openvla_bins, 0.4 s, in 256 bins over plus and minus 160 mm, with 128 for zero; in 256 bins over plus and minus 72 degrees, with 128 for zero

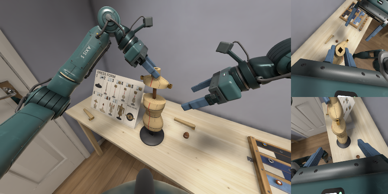R 154 -1 340, -58 34 74, 55 -50 67, 109. L 40 -92 380, 70 61 38, -11 61 -78, 28. Base. Camera 558, 0 -80 -60

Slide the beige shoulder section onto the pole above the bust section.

128 128 128 128 128 128 253 128 134 132 128 128 128 58 128 128 128
